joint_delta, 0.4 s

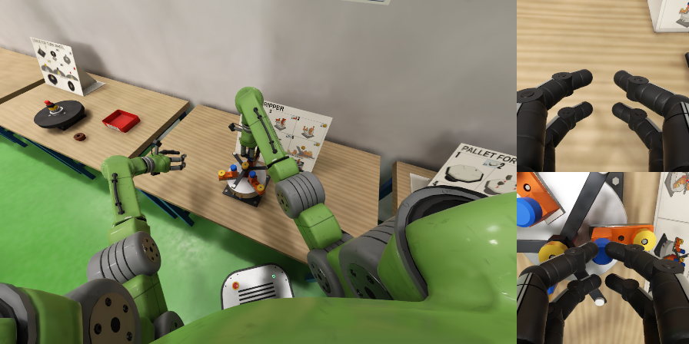R joints -13 8 79 24 58 -145 106, 562 -84 182, 0 0 -100, 82 -57 0, 5, tips 19 -11 147, 18 10 147, -18 10 147, -18 -10 146. L joints 20 -16 97 9 67 -77 44, 643 229 141, 61 -46 -64, -60 -80 0, 19, tips 18 18 147, 18 -18 147, -18 -18 147, -18 18 146. Torso joints 758. Base. Camera 104 -14 743, 55 -12 -83, -21 -98 0

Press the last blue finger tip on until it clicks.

R493511449528479526486495t500503500i500497500m500496500r500503500 L501499500503501498502501i500500500m500500500r500500500 B500500500
